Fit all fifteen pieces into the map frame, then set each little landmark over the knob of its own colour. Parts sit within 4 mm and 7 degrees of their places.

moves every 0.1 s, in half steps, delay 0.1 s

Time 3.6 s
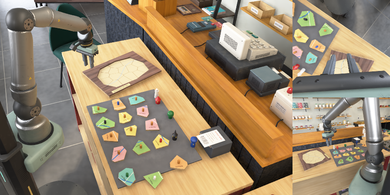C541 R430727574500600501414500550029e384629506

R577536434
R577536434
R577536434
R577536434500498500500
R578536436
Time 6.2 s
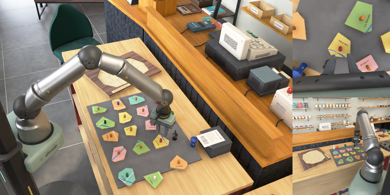C541 R523771495500600500413500549029e448663498

R494528489
R494538487
R496538489
R497532492
R499522496
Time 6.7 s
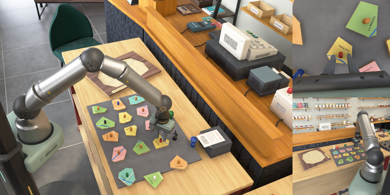C541 R522778493500600500413500549029e450666497

R499510498
hold
hold
R498500501500500500470
hold
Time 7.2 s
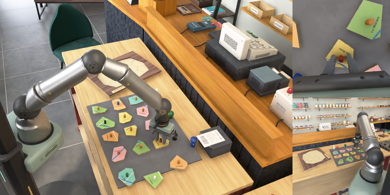C541 R522781492500600500413500549029e451667497

R500500500
hold
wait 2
R497476505500498500500
R492454515500494500500
R476450542500482500500
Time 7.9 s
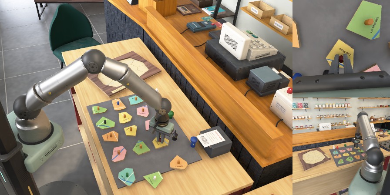C541 R522780493500600500412500548010e450666497

R462460570500468500500
R454472585500462500500
R453484585501462502500
R452494583501464502500
R452498583500462500500
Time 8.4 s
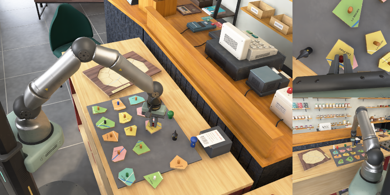C541 R512770511500600500402500522010e441656503

R454500585500462500500
R454500585500464500500
R453500585500462500500
R452500583500462500500
R454500583501462502500
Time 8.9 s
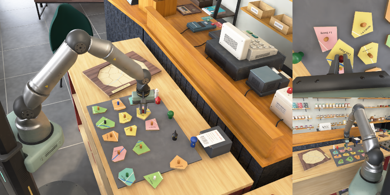C541 R499770535500600500401500486010e434652511

R454500585501462502500
R454500583500464500500
R452500583500464500500
R452500583500462500500
R454500583500462500500
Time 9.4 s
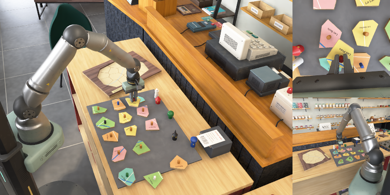C541 R486770558500600500413500451010e430651519

R454500585502462499500
R454500585502464499500
R454500583500464500500
R452500583500462500500
R453500585500462500500
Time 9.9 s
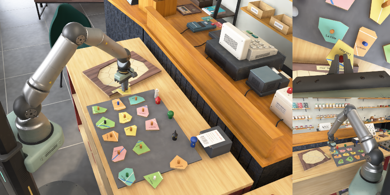C541 R473770581500600500436500423010e427654528

R454500585500462500500
R455504580501464502500
R456508578503466501500
R465512560502474499500
R477512539500482500500
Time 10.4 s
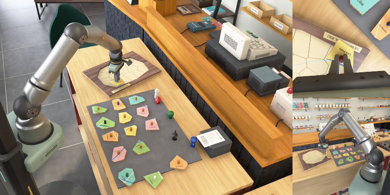C541 R460771604499600500467500406010e426660539

R490508520500490500500
hold
hold
hold
hold
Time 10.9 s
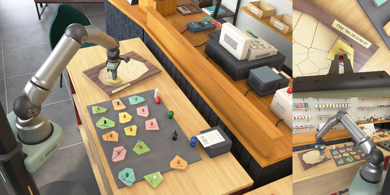C541 R457772610500600500475500403010e426662542

R501512502
R503522503
R503524503
R501520502
R500518500
